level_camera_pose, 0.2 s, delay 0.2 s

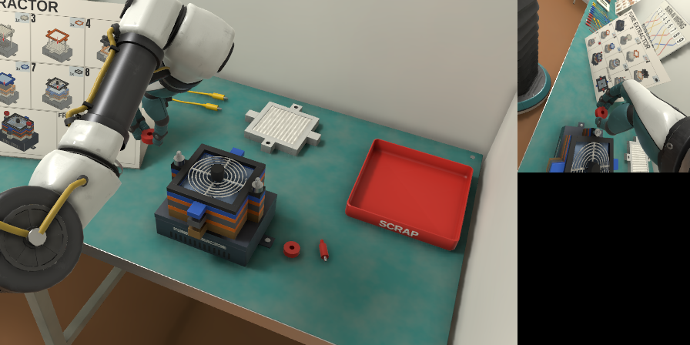R -140 547 659, 1 100 0, -76 0 65, 18, tips 13 30 124, 25 61 126, 7 65 125, -10 42 56, -22 42 51. Base. Camera 733, 4 69 73, 100 -6 0
R465637415501600500424500565018t500500500i500500500m500500500r500500500l500500500 B500500500

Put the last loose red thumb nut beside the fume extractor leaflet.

R446634410500600500447500585004t505521493i497488496m499490497
